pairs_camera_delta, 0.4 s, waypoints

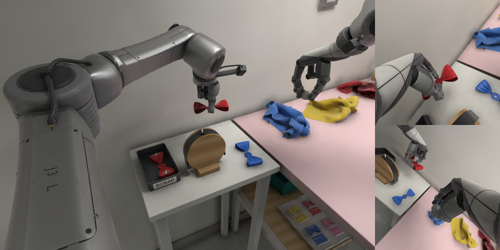R 325 -86 622, 8 83 56, -52 -44 73, 13, tips 16 35 134, 25 64 136, 7 65 136, -11 46 62. L 75 -55 731, 8 82 57, -1 57 -82, 7, tips 17 -35 122, 18 -68 124, 7 -48 70, -11 -45 62. Base. Camera 520, -7 -83 -56

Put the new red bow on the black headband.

R: position x=+0 y=+0 z=+0 grip=-13 thumb thumb_x=+0 thumb_y=+7 thumb_z=-2 index index_x=-1 index_y=-4 index_z=-1 middle middle_x=+0 middle_y=-5 middle_z=-2 ring ring_x=+0 ring_y=+0 ring_z=+1 | L: position x=-24 y=+0 z=-83 rotation rx=-1.2 ry=-8.0 rz=-5.2 grip=-7 thumb thumb_x=+0 thumb_y=-5 thumb_z=-2 index index_x=+1 index_y=+4 index_z=-1 middle middle_x=+0 middle_y=+0 middle_z=+0 ring ring_x=+0 ring_y=+0 ring_z=+0 | base forward=+0 left=+0 turn_left=+0.0
